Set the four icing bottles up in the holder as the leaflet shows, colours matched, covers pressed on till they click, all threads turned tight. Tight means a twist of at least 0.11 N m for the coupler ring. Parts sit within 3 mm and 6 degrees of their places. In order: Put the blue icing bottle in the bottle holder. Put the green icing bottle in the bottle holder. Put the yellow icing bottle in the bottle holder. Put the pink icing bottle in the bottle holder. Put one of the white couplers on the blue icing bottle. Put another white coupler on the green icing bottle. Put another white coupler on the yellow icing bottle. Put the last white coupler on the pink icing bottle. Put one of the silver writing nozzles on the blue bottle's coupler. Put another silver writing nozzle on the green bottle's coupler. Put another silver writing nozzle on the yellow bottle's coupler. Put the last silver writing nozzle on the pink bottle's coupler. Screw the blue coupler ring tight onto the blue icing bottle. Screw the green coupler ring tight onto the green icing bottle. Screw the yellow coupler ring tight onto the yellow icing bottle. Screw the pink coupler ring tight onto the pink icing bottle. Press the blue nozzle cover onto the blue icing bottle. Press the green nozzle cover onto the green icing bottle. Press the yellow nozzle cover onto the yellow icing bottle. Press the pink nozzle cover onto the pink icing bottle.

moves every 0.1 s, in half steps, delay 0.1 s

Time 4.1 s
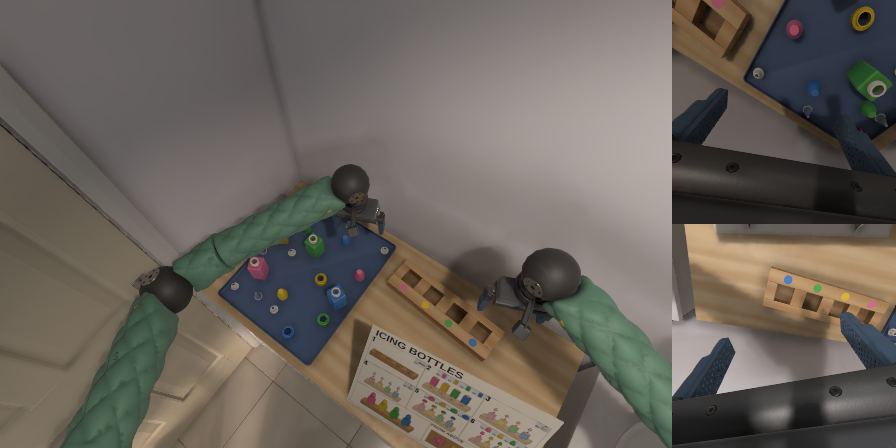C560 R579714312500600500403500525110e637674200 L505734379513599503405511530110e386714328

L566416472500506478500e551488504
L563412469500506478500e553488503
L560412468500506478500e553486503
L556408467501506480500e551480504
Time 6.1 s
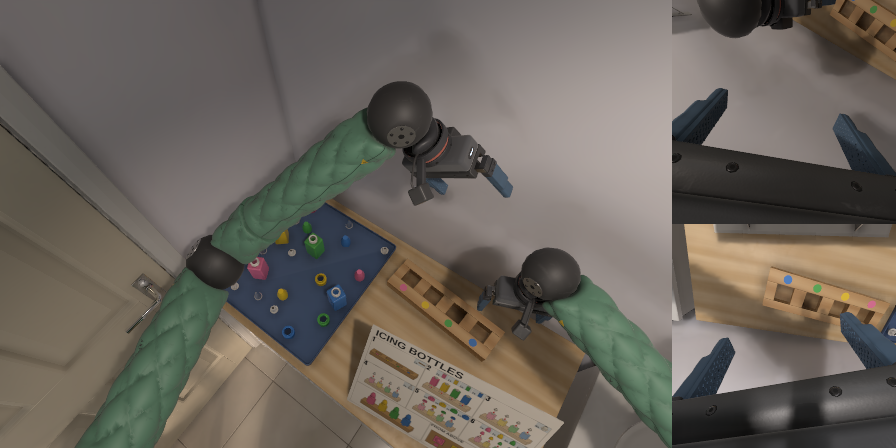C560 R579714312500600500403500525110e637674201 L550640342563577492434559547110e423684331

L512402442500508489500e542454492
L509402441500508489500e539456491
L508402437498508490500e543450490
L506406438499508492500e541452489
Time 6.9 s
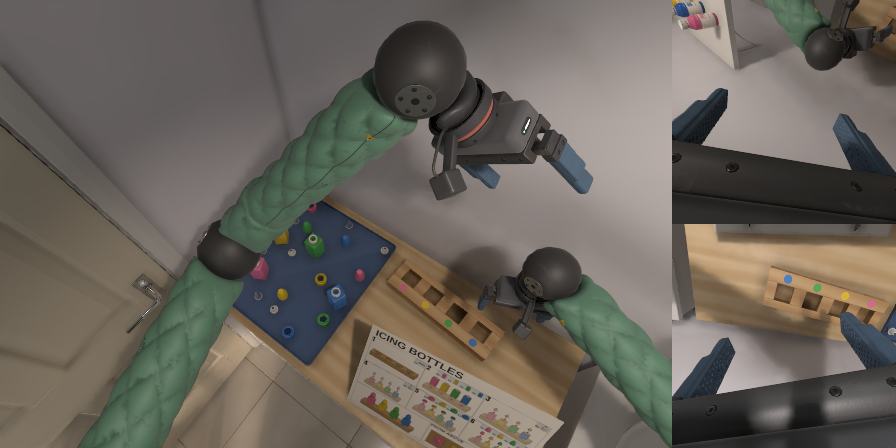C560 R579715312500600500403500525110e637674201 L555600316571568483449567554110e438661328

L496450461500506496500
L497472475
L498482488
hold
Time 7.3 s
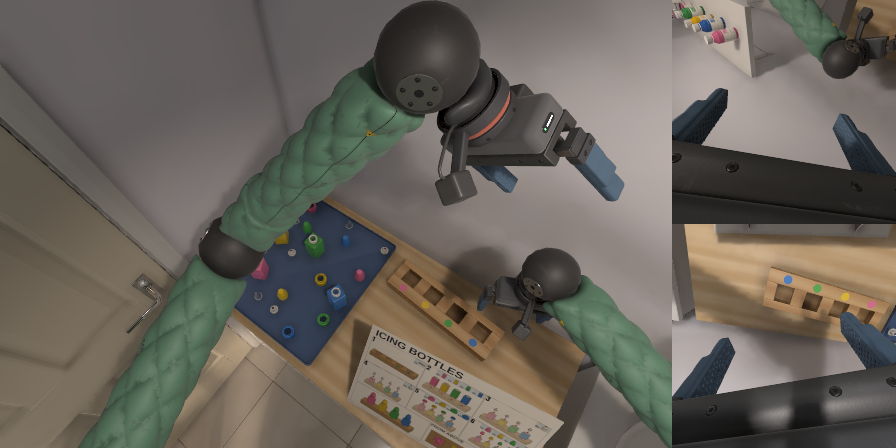C560 R579714312500600500403500525110e637674201 L555593311572567482452568556110e440657327

hold
hold
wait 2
L496496495
L493494494
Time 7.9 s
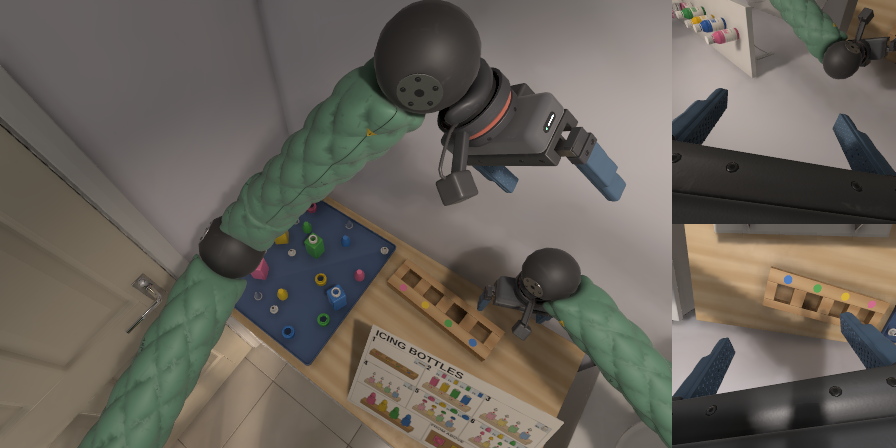C560 R579714312500600500403500525110e637674201 L555593311572567482452568556110e440657327

L493494494
hold
hold
hold
B501507499
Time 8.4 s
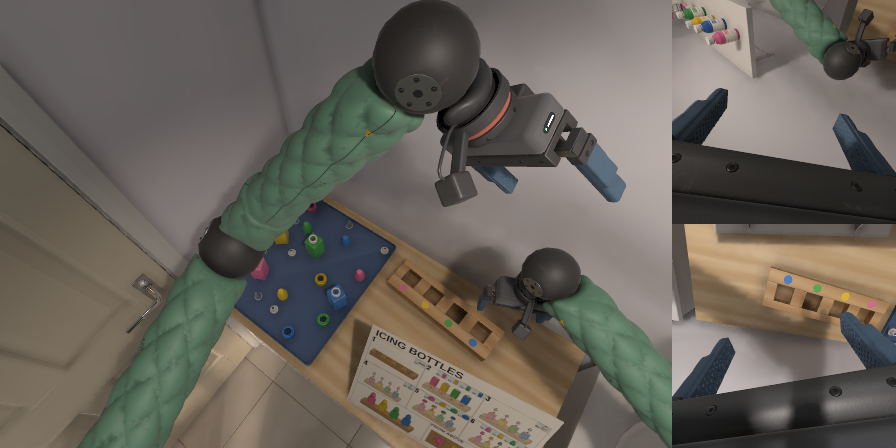C560 R579714312500600500403500525110e637674201 L554593310572567482452568556110e440656327

B503519499
B506534499
B509547500
B512556498
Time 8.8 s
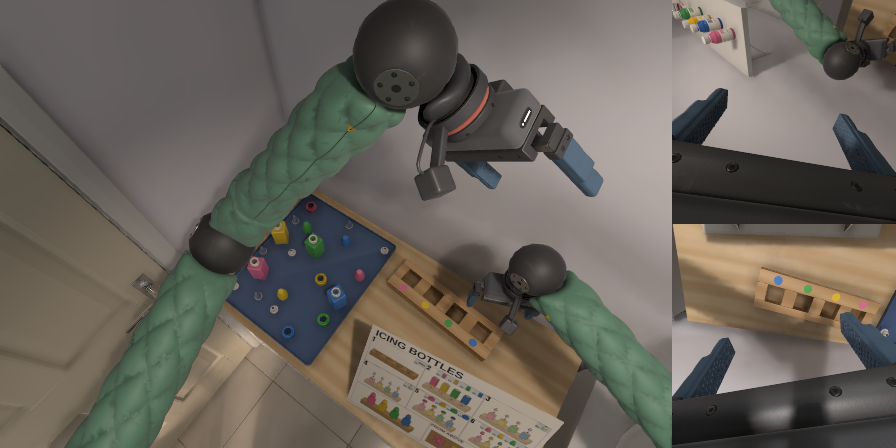C560 R571715315499600500403499525110e630674205 L547593314572567482451567556110e432657330

B513561498
B513560499
B510554501
B507543502
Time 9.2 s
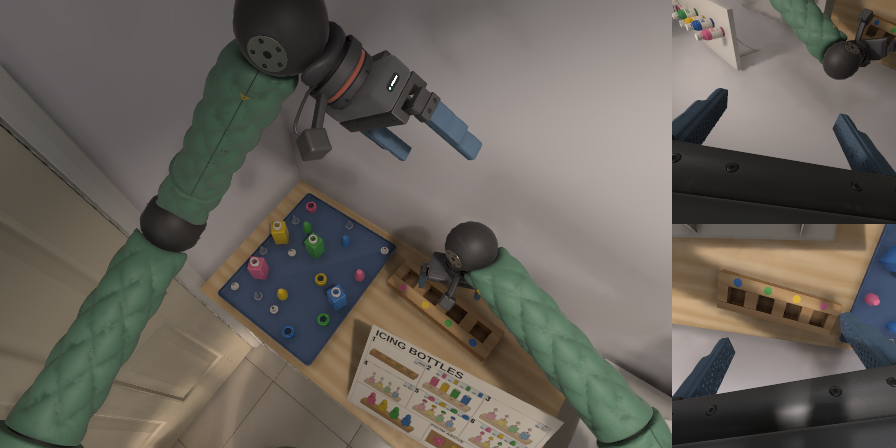C560 R546714327501600500403501525110e609674215 L521592326573566481453568556110e411657341

B505530501
B502515501
hold
hold
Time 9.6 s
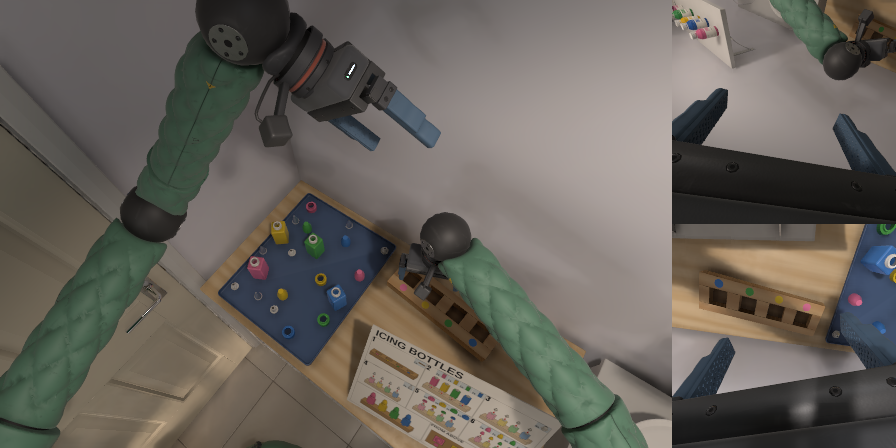C560 R538714331500600500403500526110e597674218 L514593329572567481452568556110e401656345

hold
hold
hold
hold
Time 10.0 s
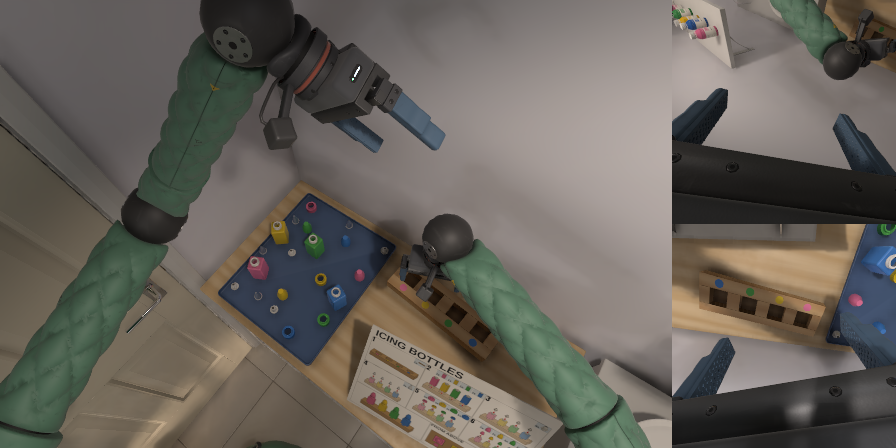C560 R539715331500600500403500525110e596674220 L514593329572567482452568556110e399656346

hold
hold
R500496496 L500496494
R497490497e496500512 L497492497e504500499
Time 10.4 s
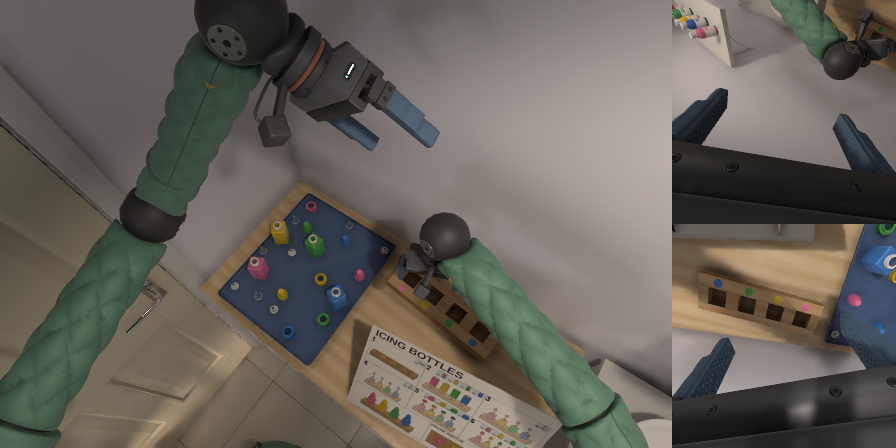C560 R538714331500600500403500525110e596674220 L514593329572567481452568556110e399656346

R496478500e496486512 L494478500e504488499
R494462500e498470511 L492462501e506470500
R496450500e497458510 L491450499e506458498
R495440498e497456510 L494440496e507448497
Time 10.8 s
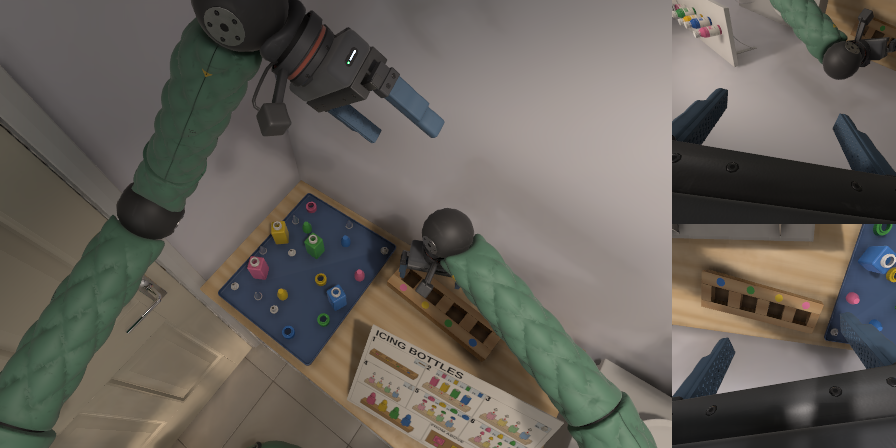C560 R538709331500600500403500525110e596670220 L514588330572567481452568556110e399653346

R497436497e497456510 L498436494e509446496
R499440496e497454510 L498440494e509448496
R499450498e497458510 L497452497e506458498
R497454499e498460511 L497454499e504460500
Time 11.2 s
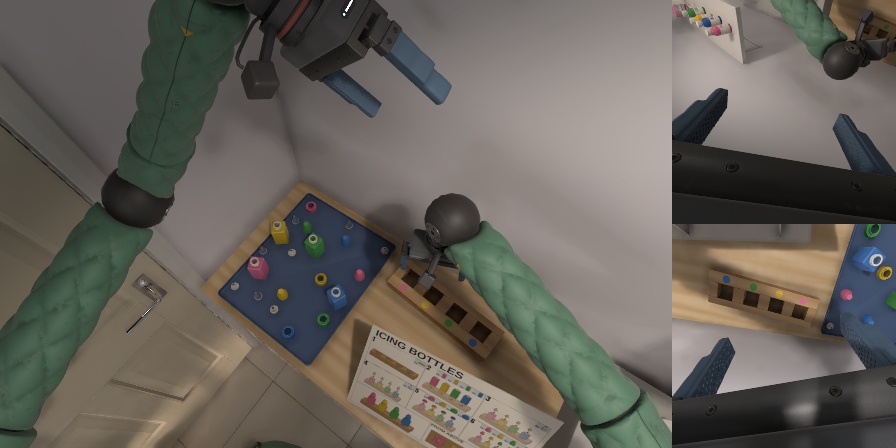C560 R538698331500600500403500525110e596660220 L513576329572567481452568556110e399641345

R496452500e498458511 L496452500e504458500
R496454500e497458510 L493454498e506462498
R495458498e497462510 L494460496e506468498
R497476497e497478508 L496476495e507484497
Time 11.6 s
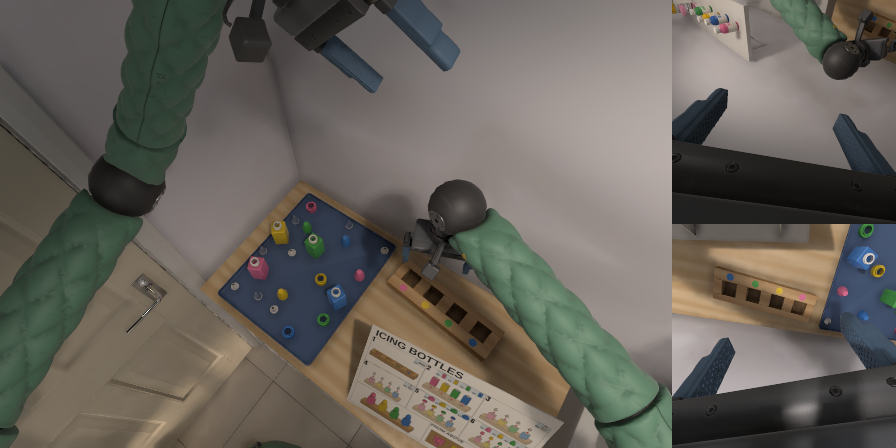C560 R538689331500600500403500525110e596650220 L513567330572567481452568556110e399632346

hold
hold
hold
hold
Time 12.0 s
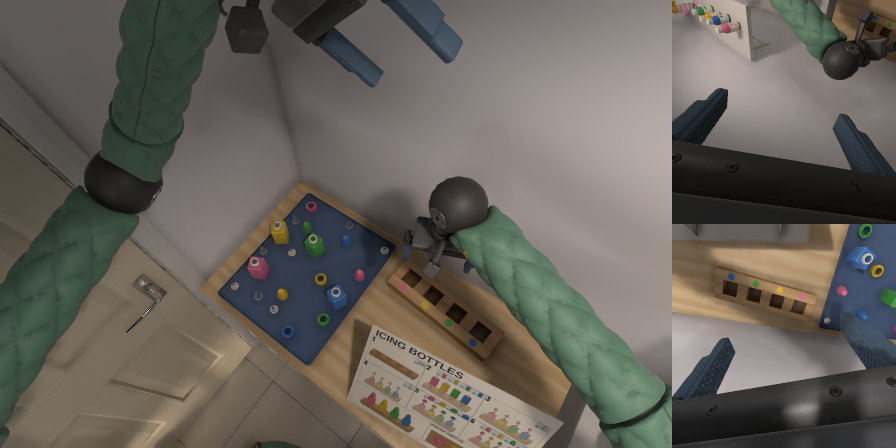C560 R538687331500600500403500525110e596647220 L514565329572567481452568556110e399629346

hold
hold
Re499482509
Re500472506
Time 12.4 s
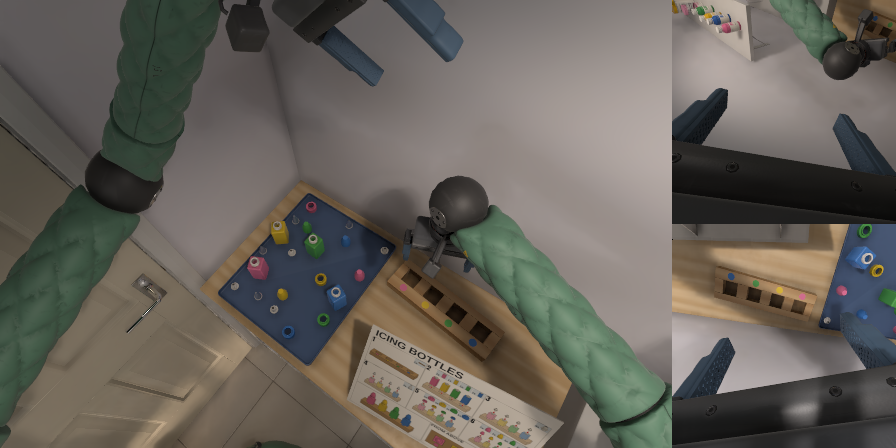C560 R538687331500600500403500525110e596647220 L513565330572567481452568556110e399629346

Re500466506
Re499468509
Re499468509 Le507504497
Re497470510
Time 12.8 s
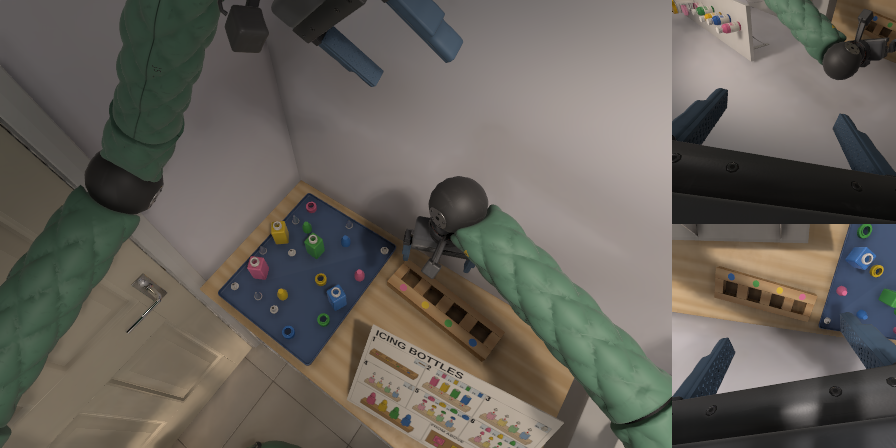C560 R538687331500600500403500525110e597639219 L513565329572567481452568556110e399629346

Re497470510 Le506502498
Re497472510
Re495468510
Re497464508
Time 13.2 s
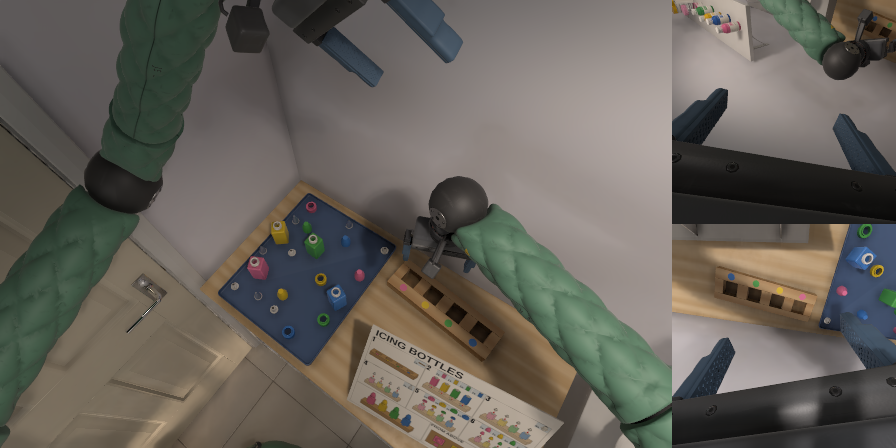C560 R538687331500600500403500525110e597633219 L514565330572567481452568556110e399629346

Re495472510
Re494466513
Re492464514
Re492466514
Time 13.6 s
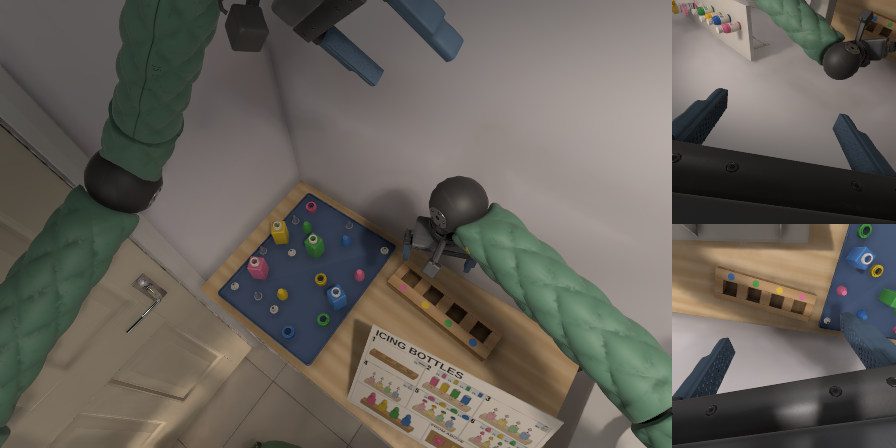C560 R538687331500600500403500525110e596625219 L514565329572567481452568556110e399629346

Re492468514 L495496498
Re492466514
Re491464514
Re491464514
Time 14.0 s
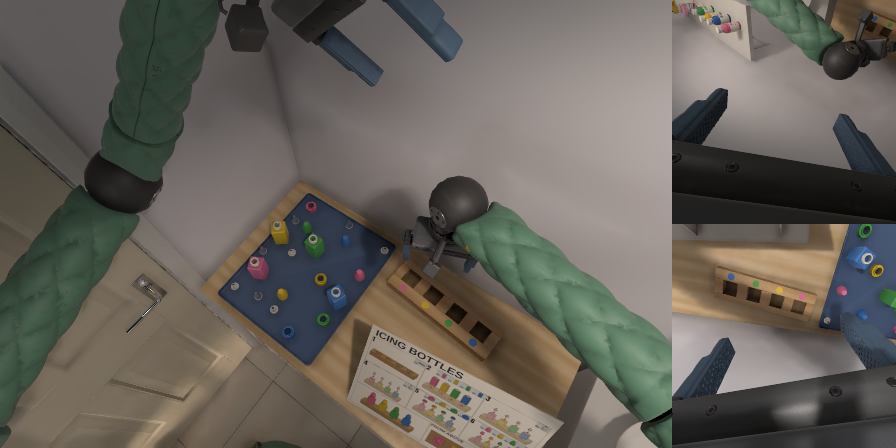C560 R538687331500600500403500525110e595617219 L513565330572567481452568556110e399629346

Re488460518
Re489468517
hold
hold
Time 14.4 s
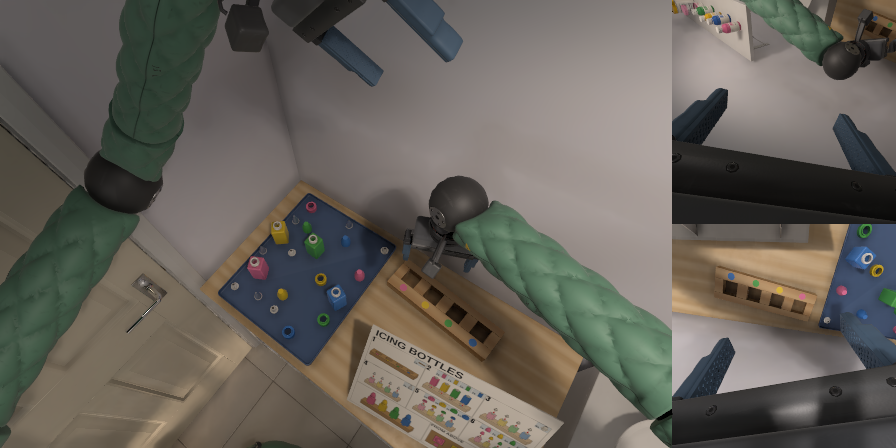C560 R538687331500600500403500525110e594609219 L513565330572567481452568556110e399629346

hold
R485512500500504500500
R471530503500510500500
R454554509500516500500
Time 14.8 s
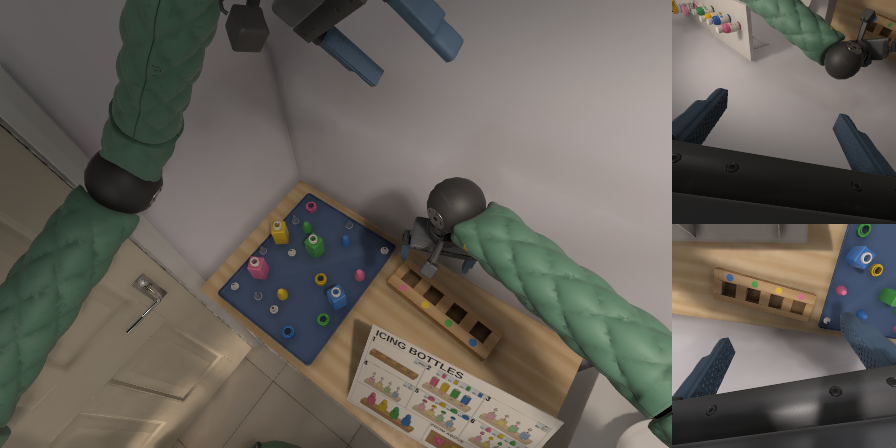C560 R537689331500600500404500527110e594609220 L514565329572567481452568556110e399629346

R441570514500522500460e484510569
R433582515500526500460e476510582
R432584514502526499460e474516583
R432586514502526499460e474524583
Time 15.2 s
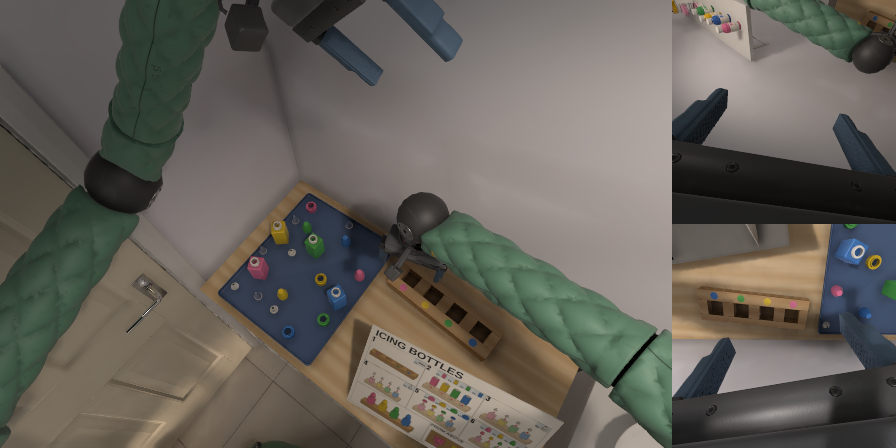C560 R525705334500600499410500543098e591610231 L513565330572567481452568556110e399629346

R432584514500526500475e473526584
R434584513500526500500e469530585
R432588514502526499500e465536587
R432584514502526499500e466542582
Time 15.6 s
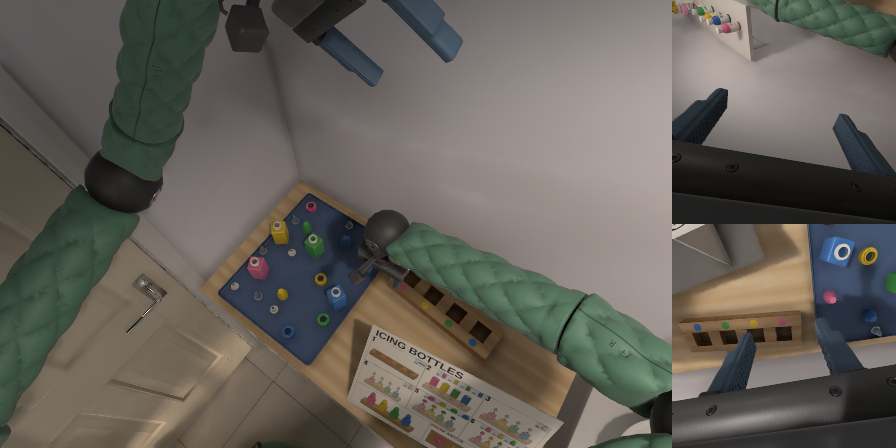C560 R512723338500600499419501559062e585614247 L514565330572567481452568556110e399629346

R432584514500526500500e460544584
R432584514501526502500
R433584515503526501500
R432584514502526499500
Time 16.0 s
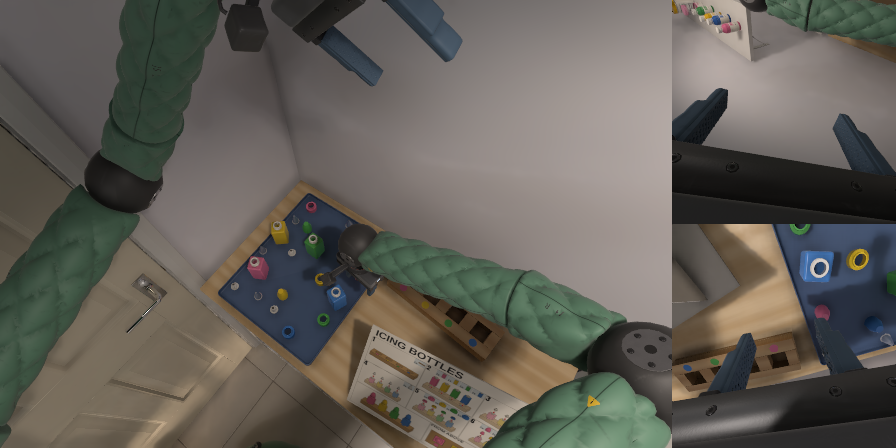C560 R498742341500600500432500573062e577621263 L513565330572567481452568556110e399629346

R434582513500524500500e448558576
R442572512500522500500
R452560510502518499500
R464542506503514501500
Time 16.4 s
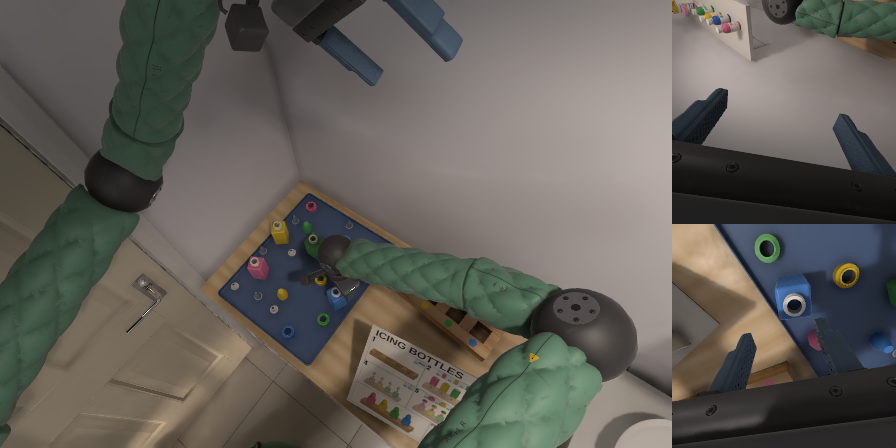C560 R486759344500600499445501584062e568632277 L513565330572567481452568556110e399629346

R477524502503508501500
R489510500
hold
hold
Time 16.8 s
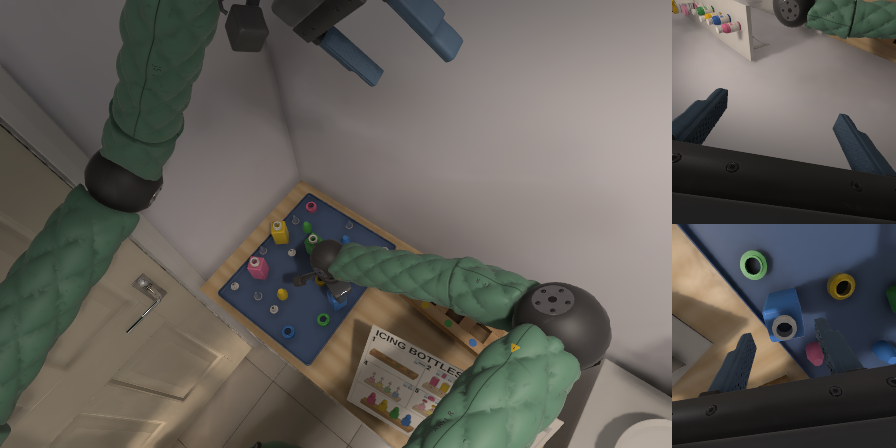C560 R482764345500600500450500586062e565637281 L514565329572567481452568556110e400629346

hold
hold
hold
R495496498
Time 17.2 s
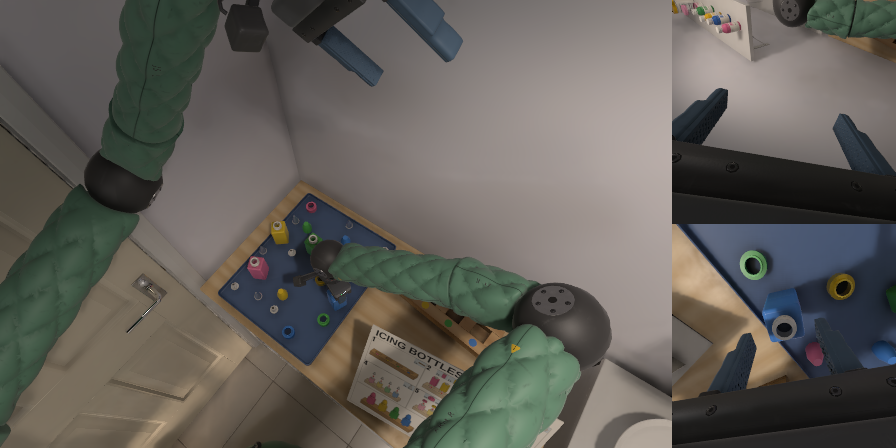C560 R482764345500600500450500586062e565637281 L513565330572567481452568556110e399629346

R493494498
hold
hold
R497496497
hold
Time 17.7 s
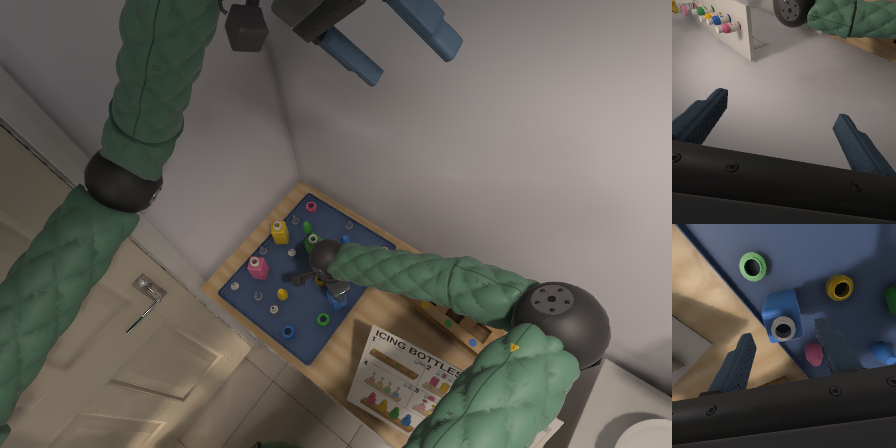C560 R482764345500600500450500586062e564637282 L513565330572567481452568556110e400629346

R497500499
R501516497499502498500
R504532499499504498500
R501544497e495552504
R499548498e497568499
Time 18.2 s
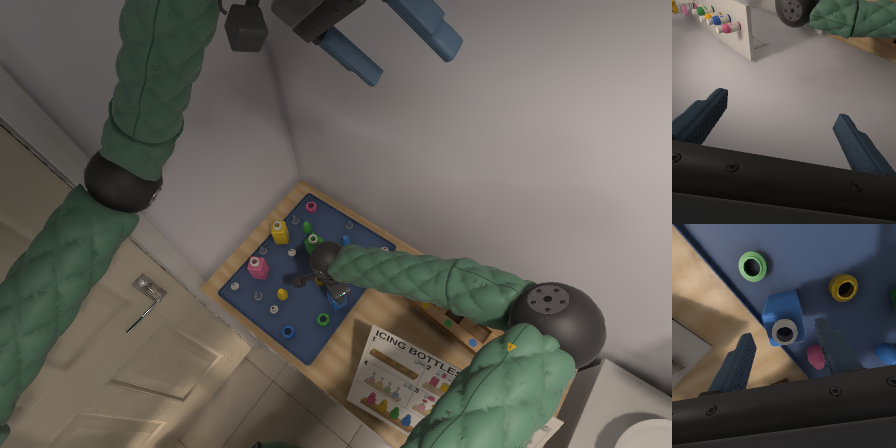C560 R482767345500600500451500587062e564639282 L513565330572567481452568556110e400629346

R499542496e497558499
R499526498
R497512499
hold
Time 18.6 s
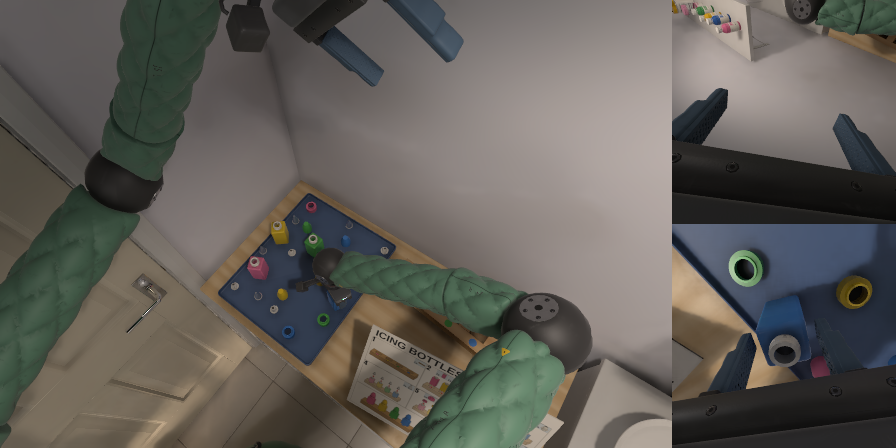C560 R483776345500600500451500587062e564648282 L514565330572567481452568556110e400629346

hold
R497496497500500500471
hold
hold
